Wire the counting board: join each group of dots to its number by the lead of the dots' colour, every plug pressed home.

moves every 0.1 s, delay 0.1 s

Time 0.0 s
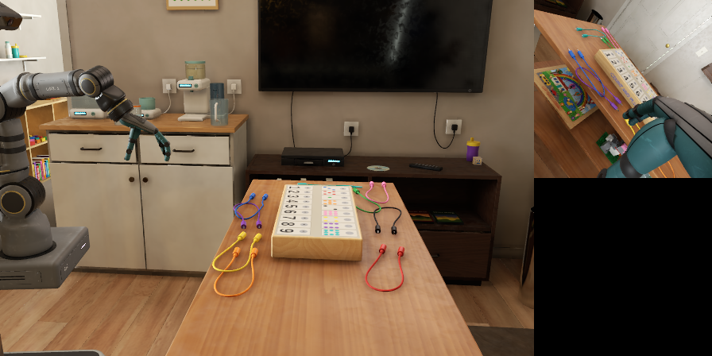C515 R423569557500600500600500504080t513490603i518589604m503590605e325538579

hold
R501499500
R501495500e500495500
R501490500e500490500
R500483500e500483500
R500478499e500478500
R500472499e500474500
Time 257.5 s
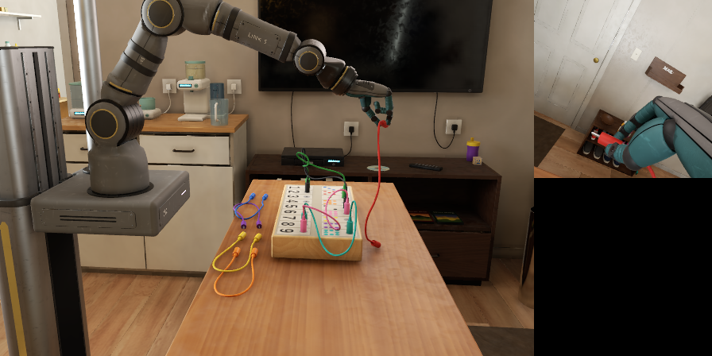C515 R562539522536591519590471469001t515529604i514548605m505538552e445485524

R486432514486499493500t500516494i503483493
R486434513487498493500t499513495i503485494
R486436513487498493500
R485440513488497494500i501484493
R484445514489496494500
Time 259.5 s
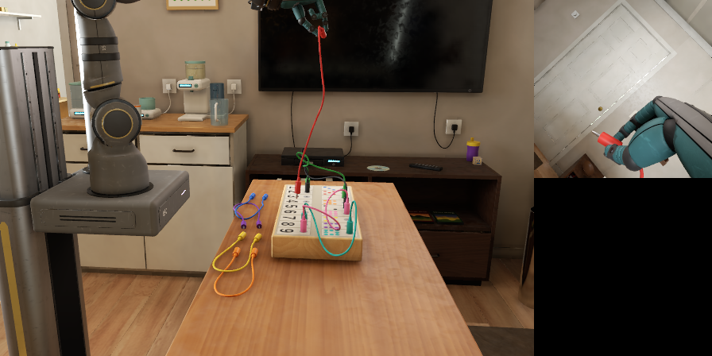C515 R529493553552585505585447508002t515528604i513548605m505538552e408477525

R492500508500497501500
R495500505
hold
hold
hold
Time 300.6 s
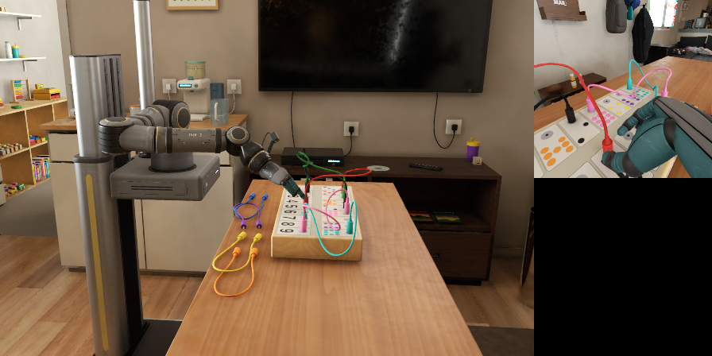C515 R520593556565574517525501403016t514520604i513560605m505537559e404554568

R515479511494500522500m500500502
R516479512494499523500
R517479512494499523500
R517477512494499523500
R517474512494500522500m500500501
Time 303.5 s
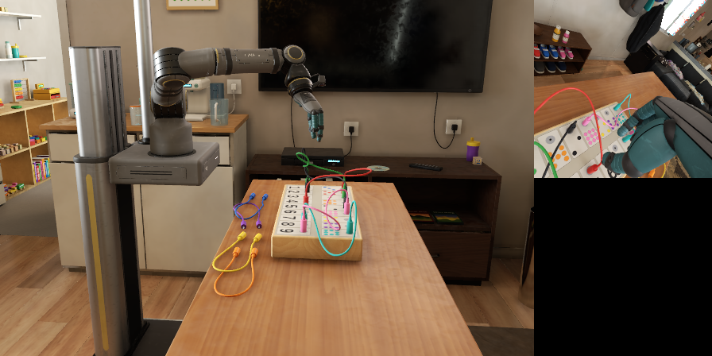C515 R530558565511599503526500403015t513520604i513560605m505537562e439515572

hold
Re499494503
Re498478512
Re497463522
Re498454530
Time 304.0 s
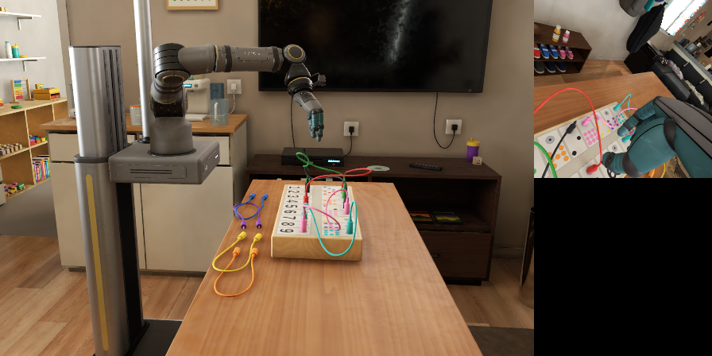C515 R530558565511599504526501403015t513520604i513560605m505537562e439513573

Re501453536
Re503456539
Re506460541
R500499500e508466542
Re509471541
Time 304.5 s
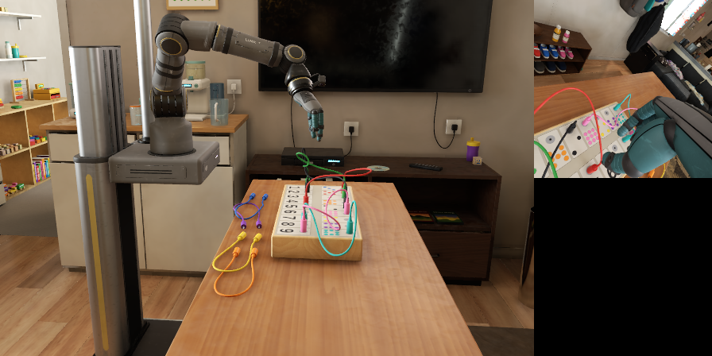C515 R530558565511599503526501403015t513520604i513560605m505537562e439495587

Re510477539
Re511481537
Re511486533
R501498499
hold
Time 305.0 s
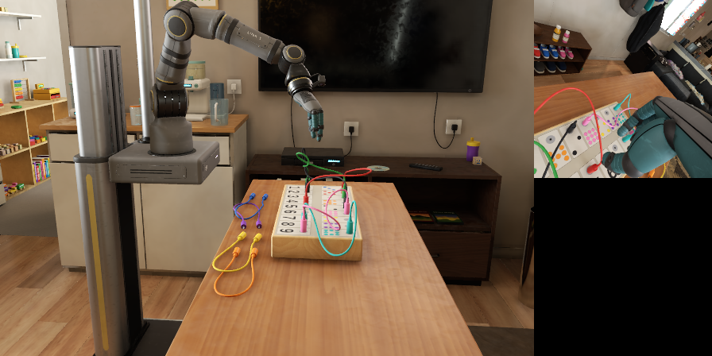C515 R530558565511599504526501403015t513520604i513560605m505537562e443486602

hold
hold
hold
R494501502501496497500
R487502504502492494500
R478503506503487491500
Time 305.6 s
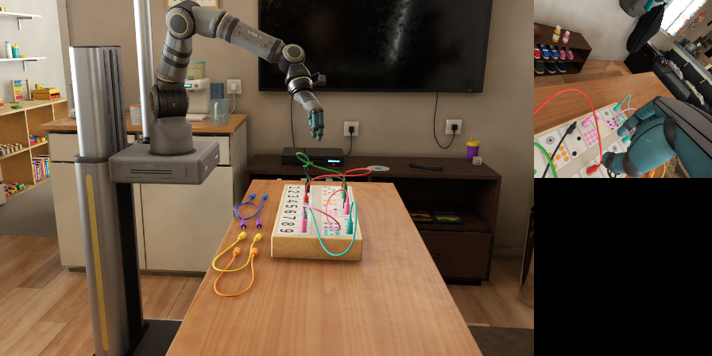C515 R530557565512599504526501403015t513520604i513560605m505537562e443485605

R474504508505483489500
R471504509506481488500
R471505509507481488500
R472505507506482489500e475493516
R474506505506483490500e471498499
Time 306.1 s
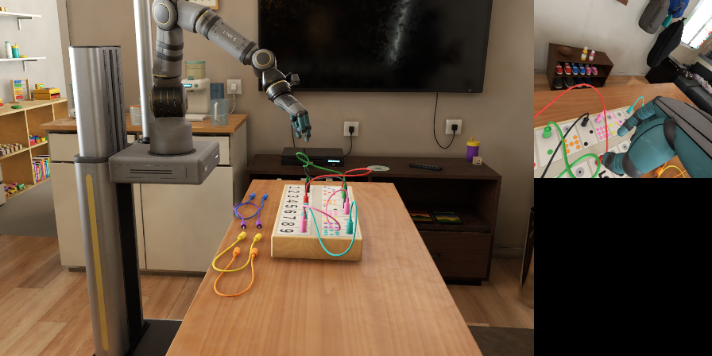C515 R520559569525596516549502413015t513520604i513560605m505537562e430478616

R475505504506484490500
R474503505508483489500
R473501506509481488500
R472501507509480489500
R473503508509481490500
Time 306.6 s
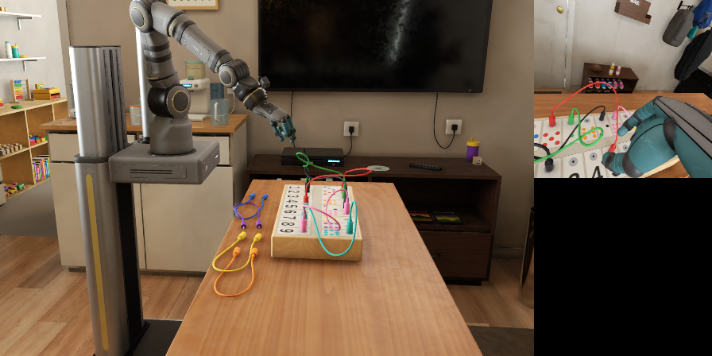C515 R510561572532590530566501425015t513520604i513560605m505537562e416481607

R475504508509482491500
R478504507509484492500
R481504505509486494500
R484503504508488495500
R487503503506490497500
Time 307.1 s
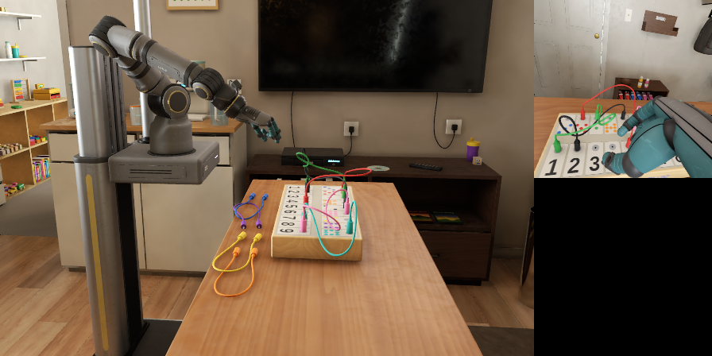C515 R500562575534581548582500443015t513520604i513560605m505537562e394498593

R491502503505493498500
R495501502503496499500
hold
hold
hold
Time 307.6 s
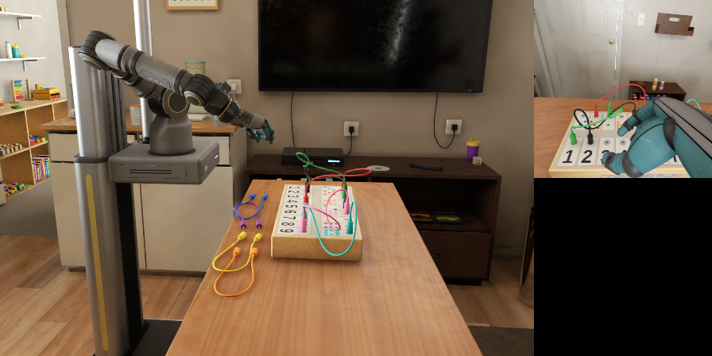C515 R496563577531577556587500451015t513520604i513560605m505537562e389505590

hold
hold
hold
R502500500
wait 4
B500505500
B500517499
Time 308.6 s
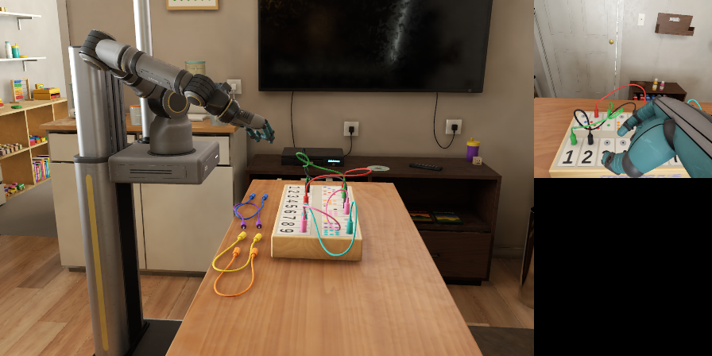C515 R497562577531577556587500451015t513520604i513560605m505537562e389505590

B500533498
B500544498
B500546498
B500538499
B500522499
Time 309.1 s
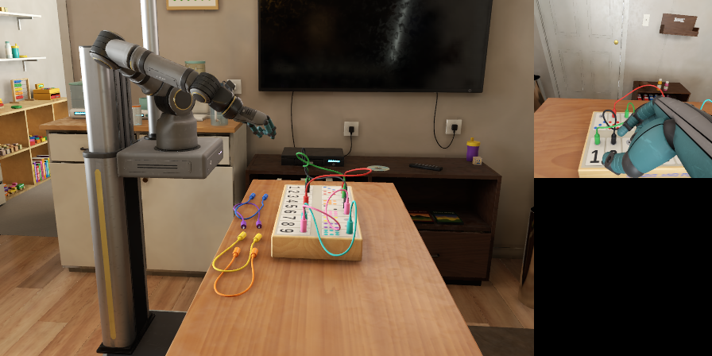C515 R498562594532577556587500451015t513520604i513560605m505537562e391505605

hold
hold
hold
hold
hold
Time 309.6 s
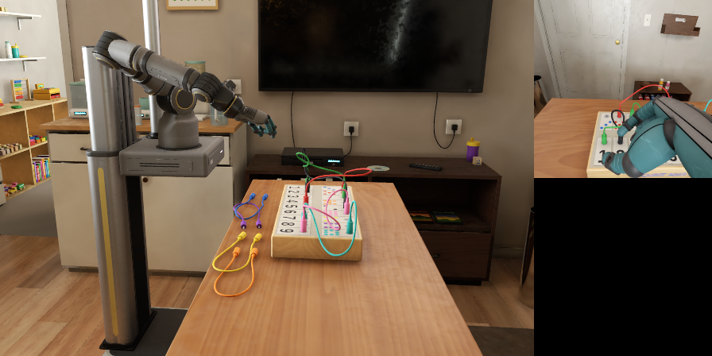C515 R498563597532577556587500450015t513520604i513560605m505537562e391505611

hold
R495508501503496499500
R489516503505492497500
R481527505509486496500
R477534507511483495500
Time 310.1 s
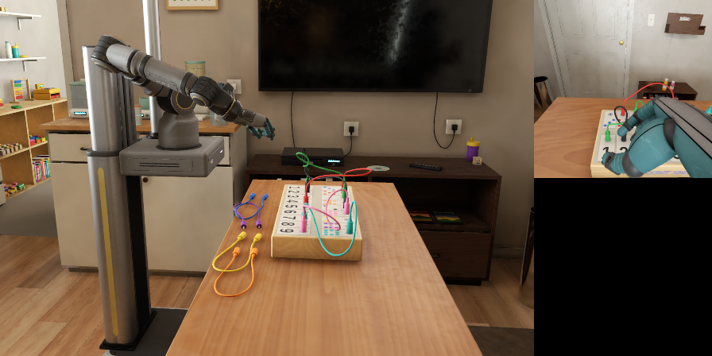C515 R495566598530573561590500456015t513520604i513560605m505537562e388511608

R476544508512482495500
R477552508512482496500
R481560506510485497500
R486565505507489498500
R491565506505492499500
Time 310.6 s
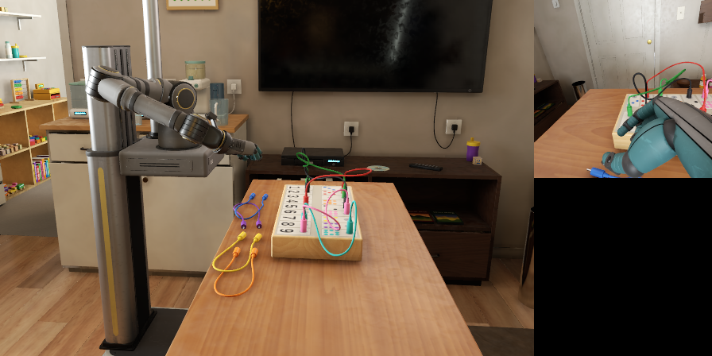C515 R487584601519562576597500476015t513520604i513560605m505537562e386528602

R495560508503495500500e507538490
R498551513502496501500
R501541518
R503530520
R504521520
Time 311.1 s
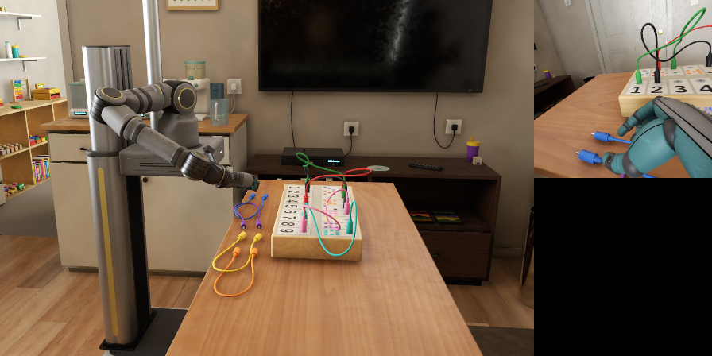C515 R485606606514558580599500483015t513520604i513560605m505537562e389544598

R503512514
R502506508
R501502503
hold
hold
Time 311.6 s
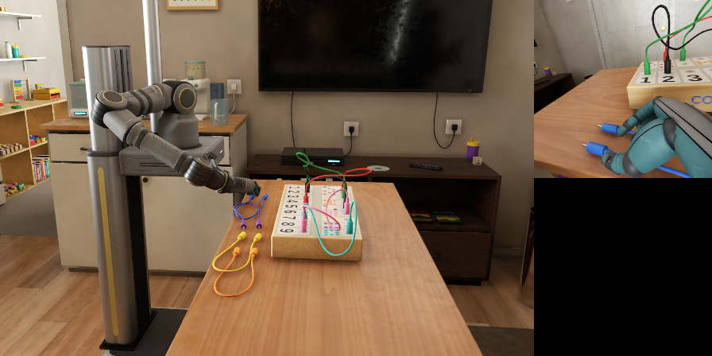C515 R485610610514559580598500483015t513520604i513560605m505537562e389545597

hold
R501503506499502500500
R502507512498504500500
R503511516497505500500
R503511517498504500500
R503510514498503500500
R503508511
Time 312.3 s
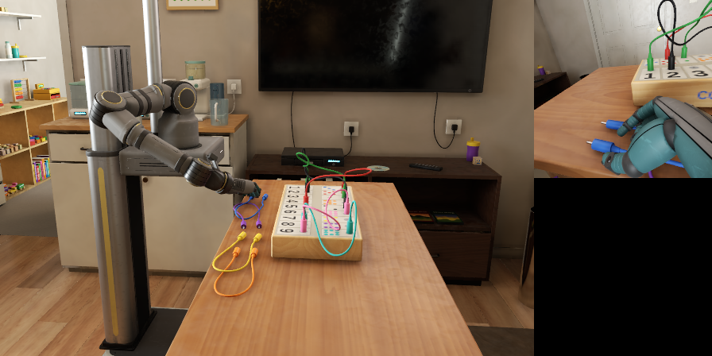C515 R486612614517561578598500479015t513520604i513560605m505537562e388545598

R503505507
hold
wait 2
Rt499502500i500498500
Rt499504500i500496500
hold
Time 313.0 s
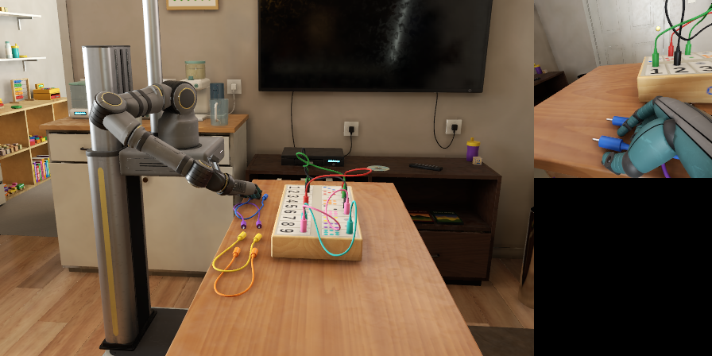C515 R487614617518561577597499477014t513521604i513559605m505537562e388546598

Rt499504500i500495500
Rt499503500i500495500
Rt499503500i500495500
Rt499503500i500495500
Rt499504500i500495500
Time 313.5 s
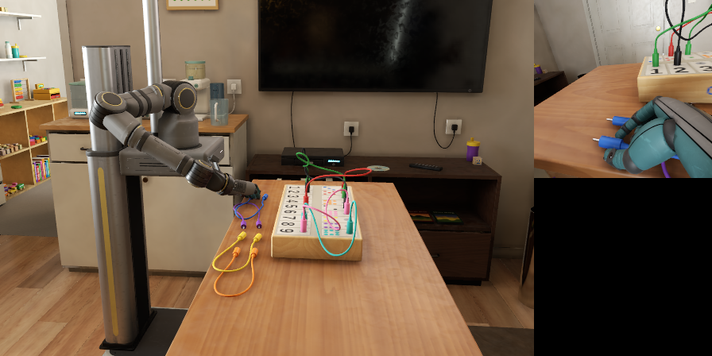C515 R487614617518561577597500477007t513525604i513553605m505537563e388546598

Ri501495500
Ri500498500
Rt500507498i501493497m500500499
Rt500513496i502487495m500500497
Rt501515495i503485494
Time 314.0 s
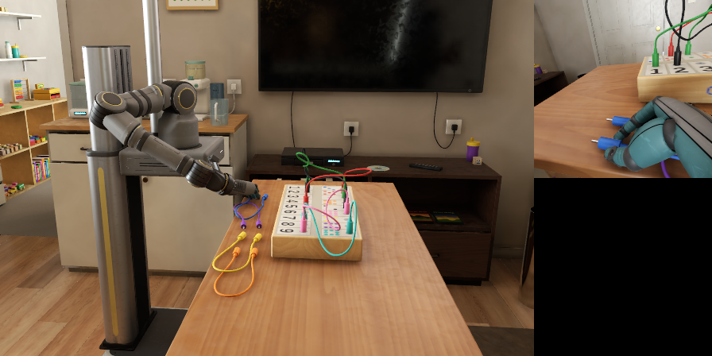C515 R487614617518561577597500477003t513527605i513549606m505537562e388546598

Rt500509497i501492497m500500497
Rt500508497m500500497
hold
Rm500500497
Rt500508498i501493498
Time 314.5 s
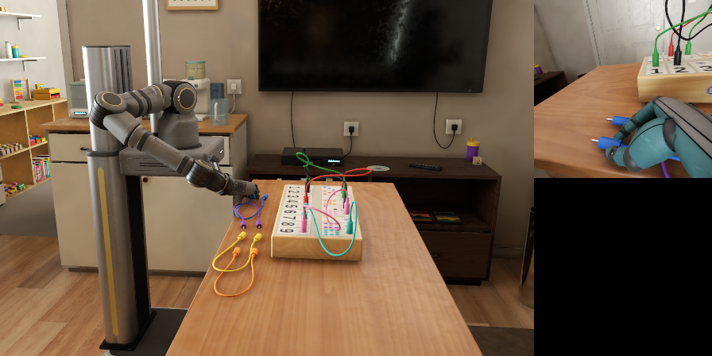C515 R487614617518561577597500477003t514527604i513548605m505537558e388546598

hold
R500498500m500500498
R500495500
R501489500
R501485500i501492497m500500498
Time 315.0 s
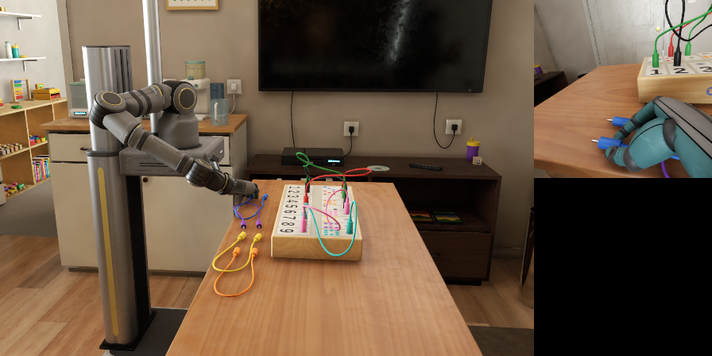C515 R487614617518561577597500477003t513528604i513549605m505537555e388546599

R501487500
hold
hold
hold
hold
Rt501512496i502489496m500501500e503495497
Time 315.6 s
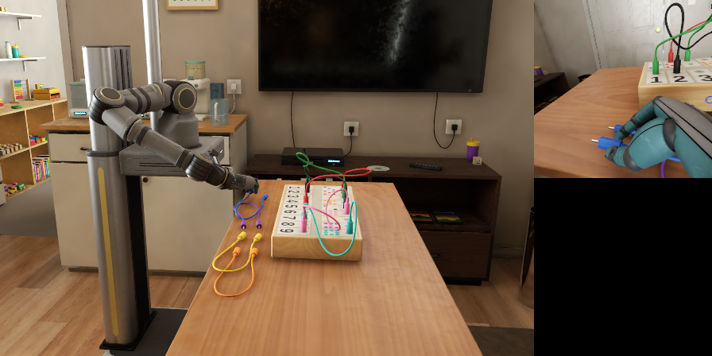C515 R487610617518561577597500477003t513527604i513548605m505537553e387543599

Rt501514495i502487495
Rt501515495i502486495e518472489
Re527464486
Re533457485
Re531463489
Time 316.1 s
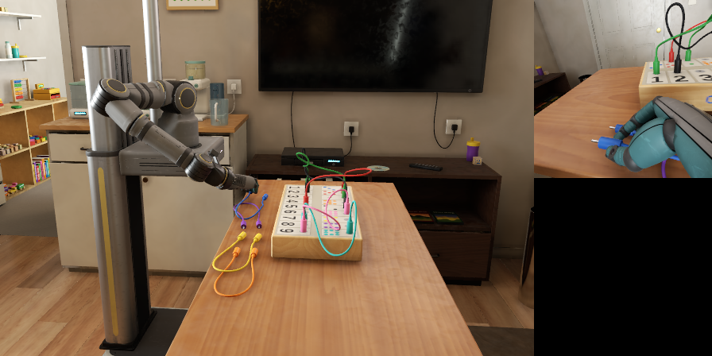C515 R487610617518561577597500477002t513528604i513548605m505538553e391537596

Re532466491
Re535468493
R501500500e538468494
Re542469496
Re546470498
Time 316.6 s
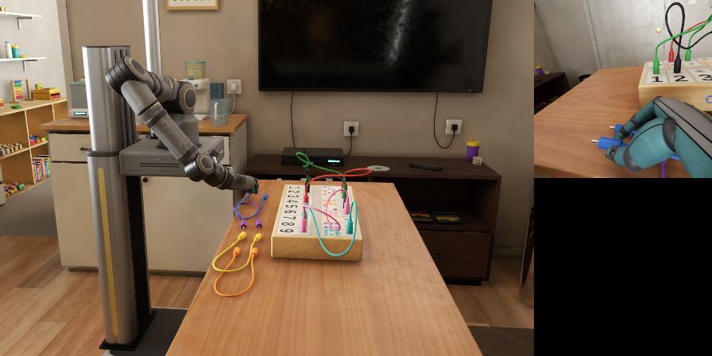C515 R487610617518561577597500477002t513528604i513548605m505538553e404523593

R501500500500500501500e550472501
R501496499e550471506
R502483499e536468513
R502466499498500500500e520460523
R504448500493500499500
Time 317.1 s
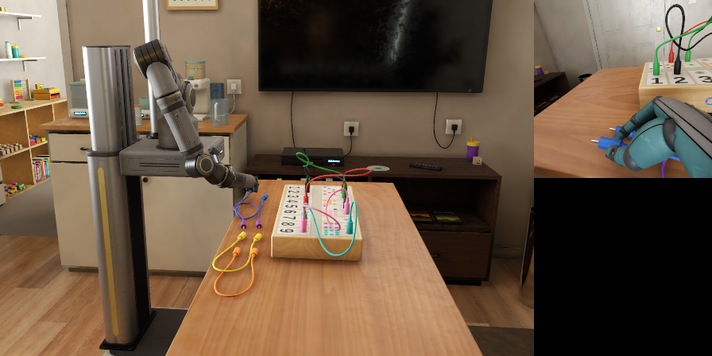C515 R487608617518561577597500477002t513528604i513548606m505538553e423511594

R506436502487499498500t502515495i503484493
R509429503482499498500t503518493i504481491
R510427505479498497500t503521491i504478489
R510427506477498496500t503524489i505476488
R510427506476497495500t503527487i505474486
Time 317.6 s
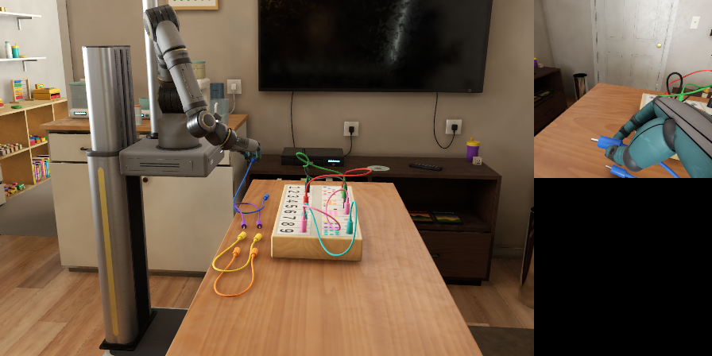C515 R489582617519576563598493479002t514528604i514548605m505538553e425487616

R510428506476496494500t504529485i506471483
R511429506476496493500
R511429506477495492500
R511429506478495491500t503528486
R510430505478494491500e506521567
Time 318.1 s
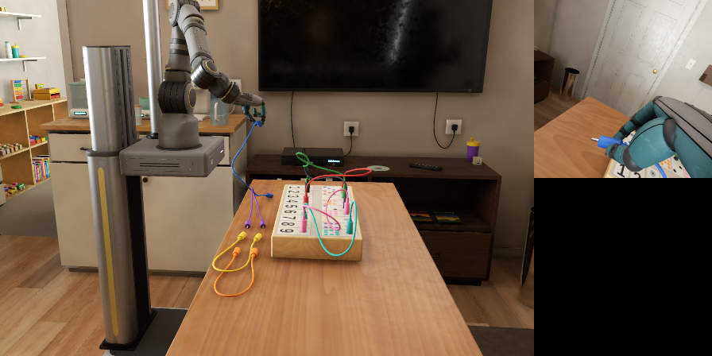C515 R494551618525591532597477490001t514529604i513548605m505538553e435479668

R509433505479493490500e503521552
R508438506480492490500e500518539
R507444508483491491500e497514528
R506452511485490492500e495510520
R505460514488490493500e494508514
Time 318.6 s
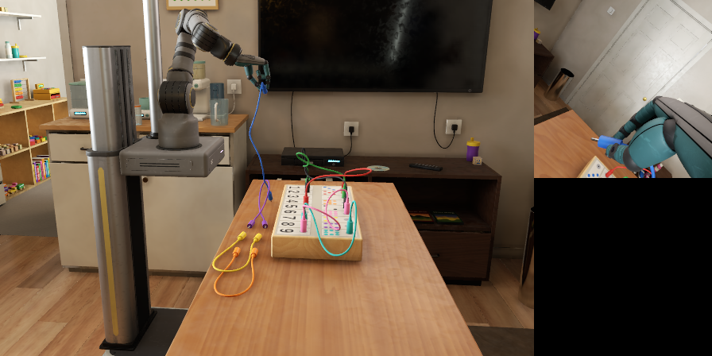C515 R497529620534593512594465506001t514529604i513548605m505538553e436486683

R504474517492489495500e494505510
R502487520497489497500t502522491i504478489m500500499e494504507
R501496523499488499500t501514495i503485494e494503505
R500499525500488499500t501512496i502486495e493503506
R500500527500487500500e492503506
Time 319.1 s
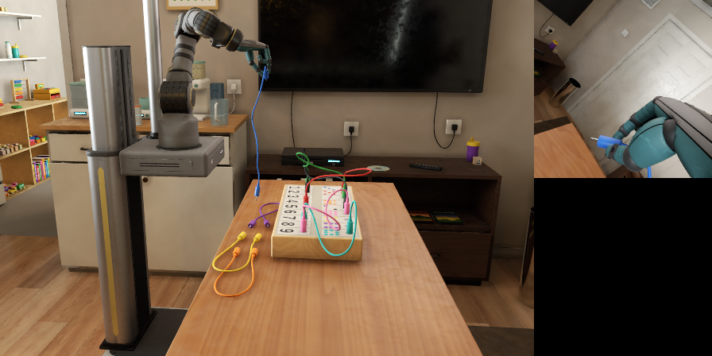C515 R498521628538592509589461523002t514528604i515548605m505538552e433488688

R499500528501487500500i501485494e492503506
R500500528501486500500e492503505
R500500528501486500500
R500500526500487500500
R501502523499489500500
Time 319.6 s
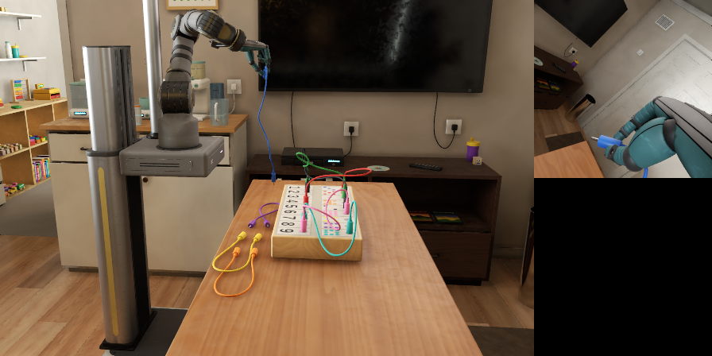C515 R497521639536592516584461538002t514528604i513548605m505538552e430490690

R504510518496491498500
R509520511492492496500
R516532502488493494500e500500501
R523538492484494493500e506495495
R532540480482496494500e514487482
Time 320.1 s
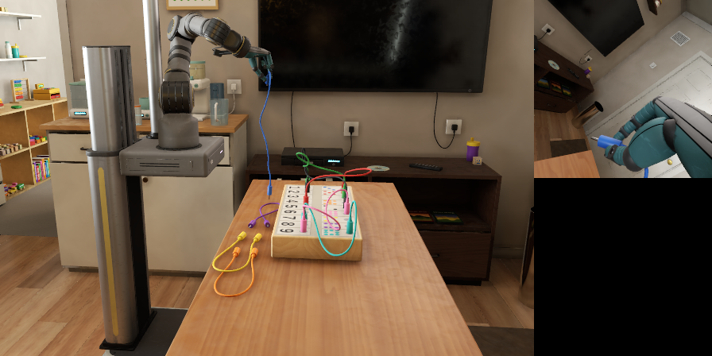C515 R500527645538592512576462552002t514528604i513548605m505538552e427490691

R539537470482497496500t501517494i503483493e518480469
R544532463483498499500t501520492i504480491e521476456
R547529459483498500500t502523490i505477488e520475446
R548528457483499501500t502526488i505475486e517477437
R547527458484499500500t502528486i506473484
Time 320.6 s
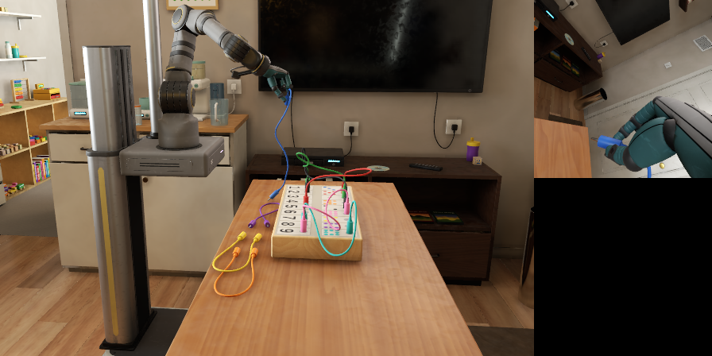C515 R518543631540591491572475564002t514528604i513547605m505538552e436481673

R543526461485499500500t502530485i506472483
R539522465487499499500
R537522467487500498500e483506392
R539527466487501497500
R541536465487501497500
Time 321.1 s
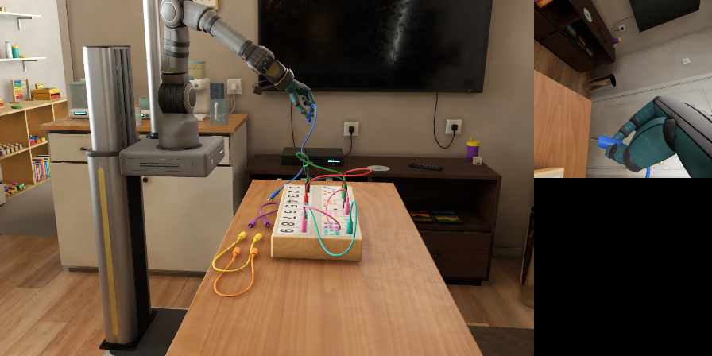C515 R532552618540588477571486569001t514529604i514547605m505538552e433477642

R541545465487501498500
R539549466487501499500
R537551468487501499500
R533551472489501499500
R527550476491501499500
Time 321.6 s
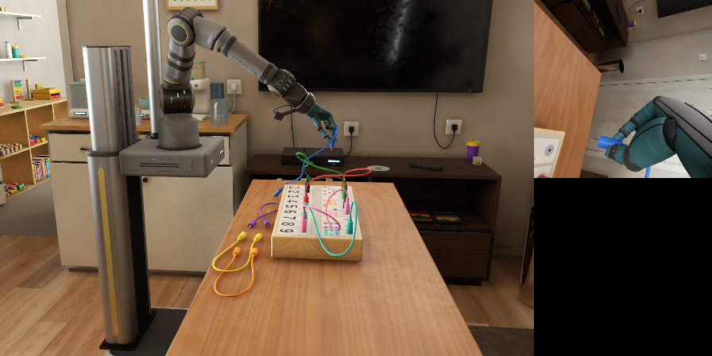C515 R548569604542582462571496570001t514529604i514547605m505538552e443489616

R519547482493501499500
R511543489
R505538494
R501531497
R500523499t503524490i505477488
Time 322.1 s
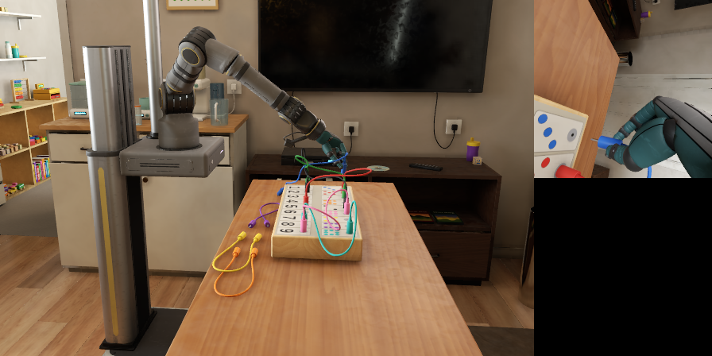C515 R554587598543579456572500570001t514529604i514547605m505538552e452503605

R500513500t501516494i503484493
Rt501513496i503487495
Ri502486494
hold
hold
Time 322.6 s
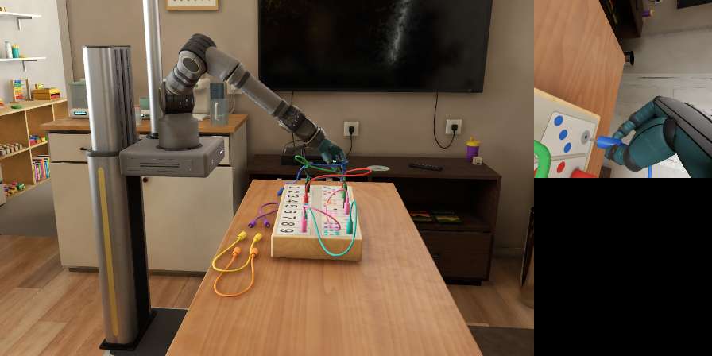C515 R554591598543579455572500569002t514528604i514548605m505538552e452508601

hold
hold
hold
R499500500
hold
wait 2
